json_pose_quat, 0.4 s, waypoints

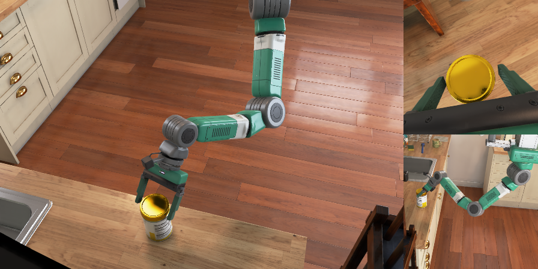R 641 -174 121, 63 -16 -76, -26 -97 0, 98. Base. Camera 1173 138 1017, -67 -21 -72, -29 96 -2
{"arm": {"position": [0.641, -0.174, 0.121], "rotation": [0.044, 0.931, -0.122, 0.342], "gripper": 0.098}, "base": [0.000, 0.000, 0.000]}

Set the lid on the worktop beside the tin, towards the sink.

{"arm": {"position": [0.638, -0.173, 0.132], "rotation": [0.034, 0.958, -0.125, 0.255]}}
